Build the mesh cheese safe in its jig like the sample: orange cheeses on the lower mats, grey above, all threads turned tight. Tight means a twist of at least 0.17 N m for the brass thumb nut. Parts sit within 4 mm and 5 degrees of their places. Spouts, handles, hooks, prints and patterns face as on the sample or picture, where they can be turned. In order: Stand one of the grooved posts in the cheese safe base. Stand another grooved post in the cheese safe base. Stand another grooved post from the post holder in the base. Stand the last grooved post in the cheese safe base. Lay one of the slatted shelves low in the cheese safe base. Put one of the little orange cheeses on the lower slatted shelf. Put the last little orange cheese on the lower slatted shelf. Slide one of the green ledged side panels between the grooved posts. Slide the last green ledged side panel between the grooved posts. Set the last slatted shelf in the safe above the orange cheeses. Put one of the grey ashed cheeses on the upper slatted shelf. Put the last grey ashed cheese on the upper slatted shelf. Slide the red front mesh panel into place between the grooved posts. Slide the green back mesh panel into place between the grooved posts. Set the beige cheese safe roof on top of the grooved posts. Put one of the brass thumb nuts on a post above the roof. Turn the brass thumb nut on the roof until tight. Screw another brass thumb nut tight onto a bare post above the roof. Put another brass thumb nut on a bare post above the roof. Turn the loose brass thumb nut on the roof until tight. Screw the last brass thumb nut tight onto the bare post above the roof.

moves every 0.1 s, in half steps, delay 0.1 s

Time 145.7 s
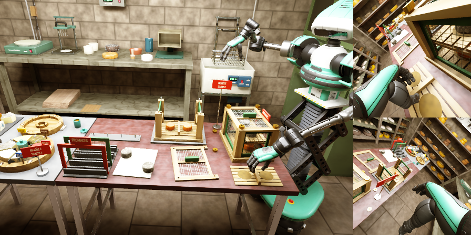C528 R587588613501600500403501476096t515488623i521606624m504606625r487607622l472604602e645577688 L601676467501600506599500487032t515477624i521430626m504430625r487429622l472427609e698596480

hold
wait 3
L500498498
hold
L500498500
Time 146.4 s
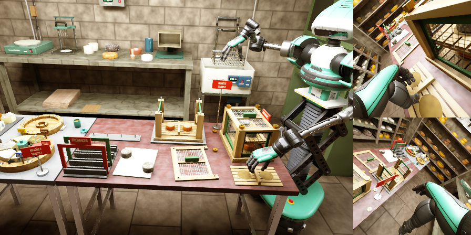C528 R588588613501600500403501476096t515488623i521606624m504606625r487607622l472604602e645577688 L601676467500600506599500487032t515477624i521430626m504430625r487429622l472427609e698596480

hold
hold
L500516500500498500500t500498501i500504500m500503500r500503500l500503500
L500530502t500496501i500506500m500505500r500506500l500505500
L500536502t500495500i500506500m500505500l500505500
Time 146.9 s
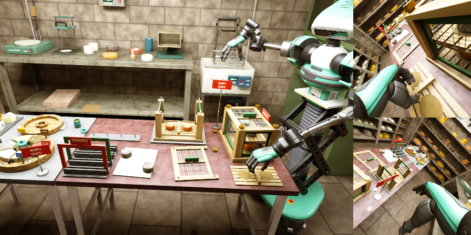C528 R588588613501600500403501476096t515488623i521606624m504606625r487607622l472604602e645577688 L601678467500600506599500488029t515476625i521432626m504431625r487431622l472429609e697598481

L500528500t500494500i500506500m500505500r500506500l500505500
L502516500t500494500i500506500m500505500r500506500l500505500
L502506502t500495500i500506500m500505500r500506500l500505500
Lt500494500i500507500m500505500r500506500l501505500
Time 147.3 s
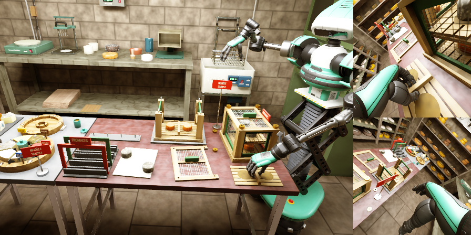C528 R587588613501600500403501476096t515488623i521606624m504606625r487607622l472604602e645577688 L601683467500600506599500488015t515469625i521439626m504438626r487439622l472436609e696600482

Lt500494500i500501500m500505500r500506500l501505500
Lt500499500i500500499m500506500r500506500l500505500
Lt500500499m500506500r500506500l500505500
Lt500491497i499508498m500501498r500502499l500506500
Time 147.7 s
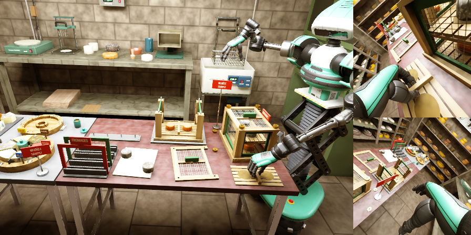C528 R588588613501600500403501476096t515488623i521606624m504606625r487607622l472604602e645577688 L601683467500600506599500488011t515469625i521440626m504444626r487446623l472443609e696600482

Lt501484495i499510498m500501498r500502499
Lt501479494i499511497m500501498r500502499
Lm500503499
L500496500t501482494r501503499
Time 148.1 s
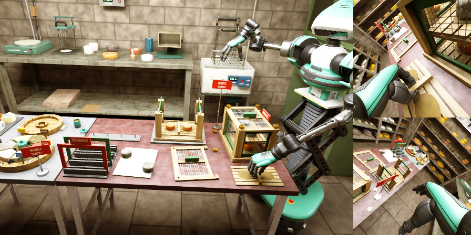C528 R588588613501600500403501476096t515488623i521606624m504606625r487607622l472604602e645577688 L601683467500600506599500488009t515467625i521442626m504443625r487446622l473447609e696600482

L500488500
L500474500
L500462500
L500452500e511468484
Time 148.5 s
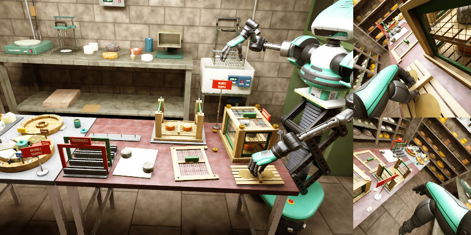C528 R587588613501600500403501476096t515488623i521606624m504606625r487607622l472604602e645577688 L601679467500600506599500488009t516467625i521442626m504443625r487446622l473447609e698598480

L500450500e512466486
L500458500
L500472500500500500500
L500486500
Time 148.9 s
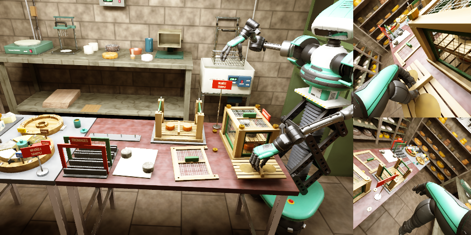C528 R588588613501600500403501476096t515488623i521606624m504606625r487607622l472604602e645577688 L601671467500600506599500488009t516467625i521442626m504443625r487446622l473447609e700593478

hold
hold
hold
L500488502
L500476502
